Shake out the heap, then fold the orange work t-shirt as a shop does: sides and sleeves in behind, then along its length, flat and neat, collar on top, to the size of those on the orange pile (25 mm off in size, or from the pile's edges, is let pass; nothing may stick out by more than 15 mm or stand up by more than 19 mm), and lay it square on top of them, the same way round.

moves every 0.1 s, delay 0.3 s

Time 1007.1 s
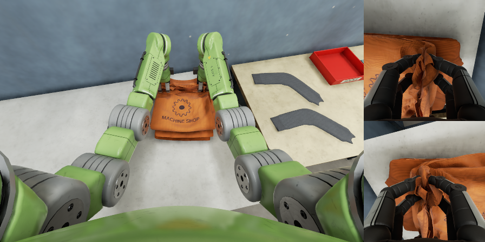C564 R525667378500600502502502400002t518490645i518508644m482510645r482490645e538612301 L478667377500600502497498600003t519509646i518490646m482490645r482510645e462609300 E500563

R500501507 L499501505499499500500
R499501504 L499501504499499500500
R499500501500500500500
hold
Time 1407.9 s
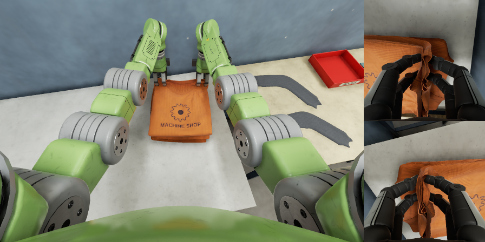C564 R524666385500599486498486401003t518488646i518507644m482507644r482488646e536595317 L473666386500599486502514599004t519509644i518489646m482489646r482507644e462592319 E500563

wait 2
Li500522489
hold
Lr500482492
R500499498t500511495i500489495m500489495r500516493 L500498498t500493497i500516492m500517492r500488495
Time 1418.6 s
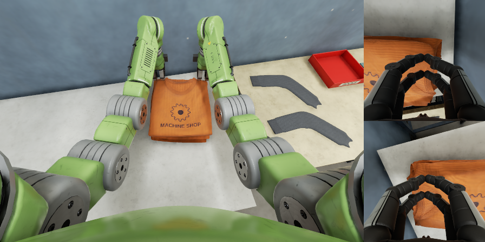C564 R524656387500600507499507400000t518495646i518508646m482506646r482494647e537607307 L472656387500600507500493600000t519505646i518493647m482493646r482507646e460606307 E500563

R498493469501500500500 L501493470501500500500t500497499
R499493470501500500500 L501493471501500500500
R499495477 L501496477
L500498488500500500500
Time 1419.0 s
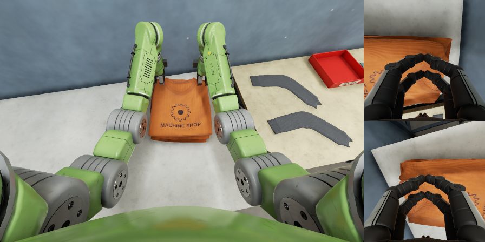C564 R524654377500600509499509400000t518495646i518508646m482507646r482494646e538613299 L472654377501600509500491600000t519505646i518493646m482493646r482507646e460612299 E500563

R500499497
R500500500r500504498
Lt500498498
hold
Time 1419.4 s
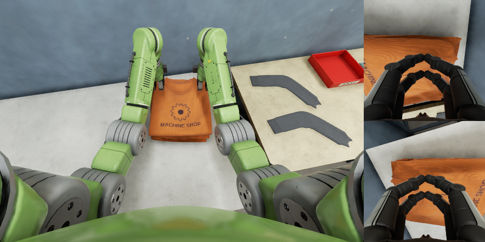C564 R523652370500599510499510401000t518495646i518508646m482507646r482494646e538617293 L472652370501599511500489599000t519505646i518493646m482493646r482507646e459616292 E500563

hold
R500499499
Lt500497499
hold
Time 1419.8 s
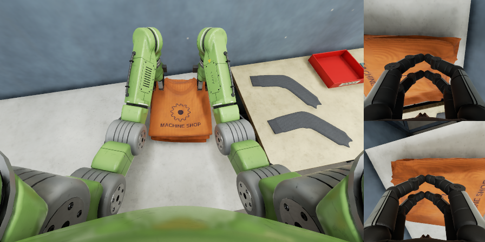C564 R523652369500600510499510400000t518495646i518508646m482507646r482494646e538617292 L472652370501599510500490599000t519506646i518493646m482493646r482507646e459615291 E500563

R500500499
Rm500497498
R500499496r500503498 L500499496m500504498
R500499484501500500500 L500499485501500500500
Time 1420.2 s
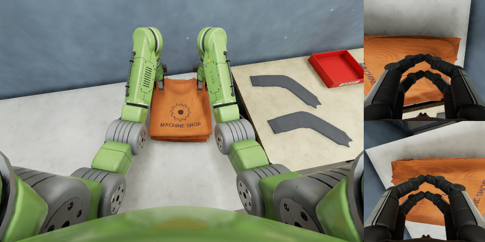C564 R523652370500600510499510400000t518495646i518508646m482507646r482494646e538617293 L472652370501599510500490599000t519506646i518493646m482493646r482507646e459615292 E500563

R500499472502500500500 L500499472
R500499465502500500500 L500499464502500500500
R500498464 L500499463
R500499464501500500500 L500500465501500500500
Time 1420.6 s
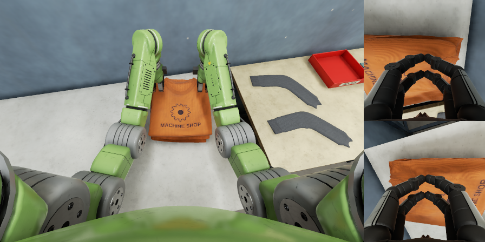C564 R523653366500599511499511401000t518495646i518508646m482507646r482494646e538618290 L472652366501599511500489599000t519506646i518493646m482494646r482507646e459616289 E500563

R499500468501500500500e504504471 L500500469501500500500i500503499e498505485
R500501480e503500481 L500500480t500498499
R500500493 L500500492
hold
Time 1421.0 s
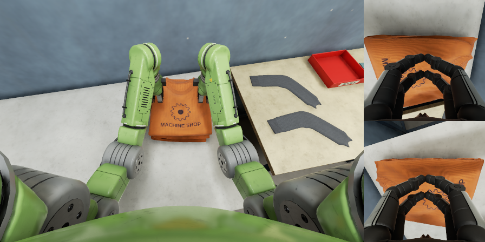C564 R523652352500599514499514401000t518495646i518508646m482507646r482494646e540623278 L472652353501599514500486599000t519506646i518493646m482494646r482507646e457621277 E500563

hold
hold
hold
R500502486 L500503486
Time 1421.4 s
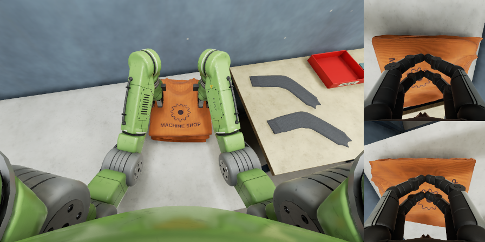C564 R523653349500599513499513401000t518495646i518508646m482507646r482494646e541623273 L473653349501599514500486599000t519506646i518493646m482494646r482507646e457624272 E500563

R500506474 L500506474
R500508467 L500507468m500503499
R500507468 L500507468t500497499
R499507469 L500508469
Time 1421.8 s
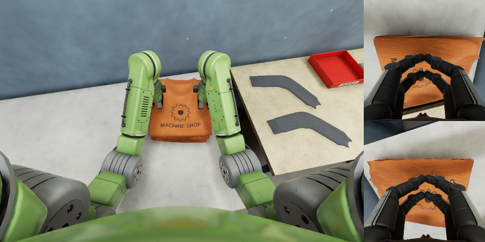C564 R523654345500599513499513401000t518495646i518508646m482507646r482494646e541624271 L472654346501599514500486599000t519506646i518493646m482494646r482507646e456624270 E500563

R499507472 L500508472
R500505483 L500505483
R500502494 L500501493
L500500499
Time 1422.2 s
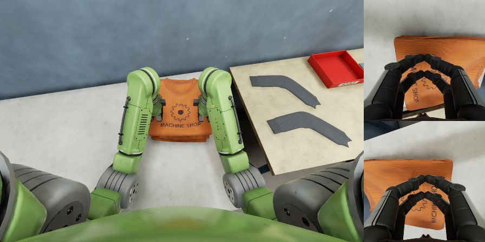C564 R523657333500599514499514401000t518495646i518508646m482507646r482494646e544627260 L472657334501599515500485599000t519506646i518493646m482494646r482507646e454628259 E500563

hold
hold
R500499498
R500502498499500500500 L501501499499500500500
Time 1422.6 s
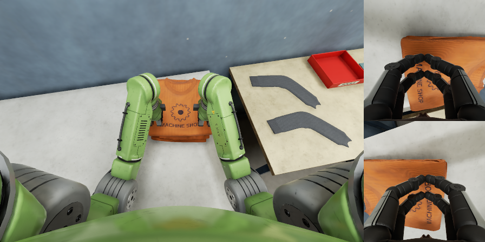C564 R523658330500599513499513401000t518495646i518508646m482507646r482494646e545628256 L472658331501599514500486599000t519506646i518493646m482494646r482507646e453629255 E500563

R499507500497500500500 L503506501496500500500
R498510503495500500500 L504510503494500500500
R498511504493500500500 L504512503493500500500
R498511503493500500500 L504512503494500500500
